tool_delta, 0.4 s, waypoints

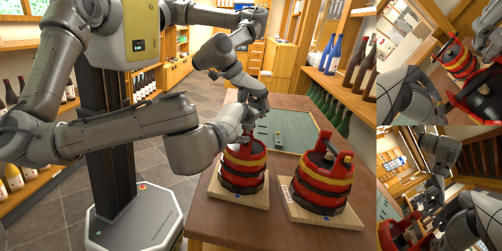R 160 249 503, 69 57 44, 22 -75 63, 21, tips 16 32 134, 26 69 136, 7 69 136, -11 43 71. L 207 266 637, 11 99 13, -95 7 31, 0, tips 18 -42 122, 19 -64 123, 7 -48 68, -12 -47 60. Base. Camera 1267, 2 43 90, 100 -4 0

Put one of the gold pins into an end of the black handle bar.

R500500500t500500500i500500500r500500500 L508501506t501490496i501509496m500500500r500500500 B500500500
